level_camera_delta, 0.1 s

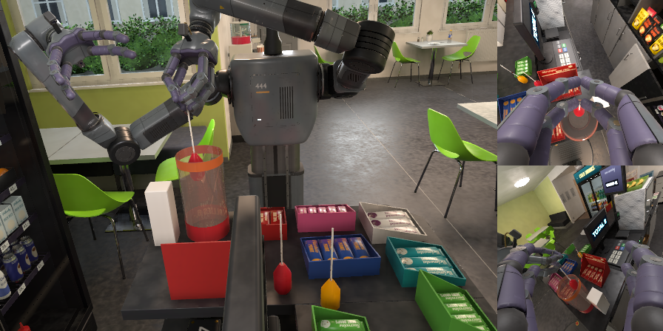R -361 122 892, 69 28 -67, -72 39 -58, 151, tips 22 -87 176, 22 87 176, -22 87 176, -22 -87 176. L -166 213 879, -20 74 -65, -96 0 29, 0, tips 22 9 175, 22 -7 175, -22 -10 176, -22 10 176. Camera 606, -3 41 91, 100 6 0

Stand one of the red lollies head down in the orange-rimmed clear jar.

R500500500m500500500 L498548492506500497501t500499499i500503498m500505498r500495498
